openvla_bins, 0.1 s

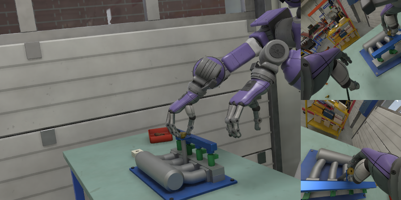R 110 108 1118, 12 98 15, -99 12 4, 21, tips 9 31 123, 23 64 125, 4 69 126, -13 62 121. L 264 81 940, 12 98 15, 92 -17 36, 69, tips 15 -5 124, 21 -89 126, 4 -89 125, -13 -90 122. Camera 437, -12 -98 -15

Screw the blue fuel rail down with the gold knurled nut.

127 122 128 128 128 128 74 129 124 128 128 132 128 128 130 128 128 132 128 132 120 129 128 128 128 193 128 128 128 128 128 128 128 128 128 128 128 128
